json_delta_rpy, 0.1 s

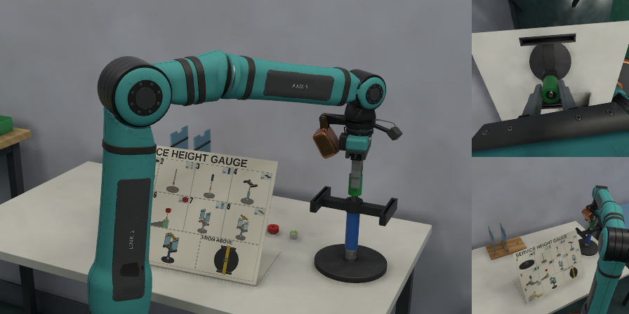R 526 -381 228, 0 0 -100, -99 -11 0, 31. Camera -1015 -723 840, 87 37 -34, 39 -92 0

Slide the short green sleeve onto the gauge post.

{"arm": {"position": {"x": -0.4, "y": -0.1, "z": -2.8}, "grip": 0.00}}
